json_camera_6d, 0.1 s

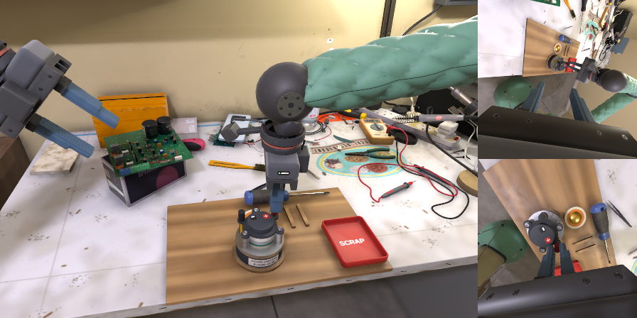R 66 79 579, -1 83 56, 3 -56 83, 11. L -197 -35 443, 69 52 50, 70 -65 -29, 50. Camera 1261, 1 -83 -56
{"right": {"position": [0.066, 0.079, 0.579], "rotation": [-1.000, -0.022, 0.020, 0.029, -0.556, 0.831], "gripper": 0.011}, "left": {"position": [-0.197, -0.035, 0.443], "rotation": [-0.174, -0.547, 0.819, 0.701, -0.653, -0.288], "gripper": 0.050}}

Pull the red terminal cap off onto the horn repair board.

{"right": {"position": [0.066, 0.073, 0.576], "rotation": [-1.000, -0.022, 0.020, 0.029, -0.557, 0.830], "gripper": 0.000}, "left": {"position": [-0.196, -0.035, 0.442], "rotation": [-0.174, -0.547, 0.819, 0.701, -0.653, -0.288], "gripper": 0.050}}
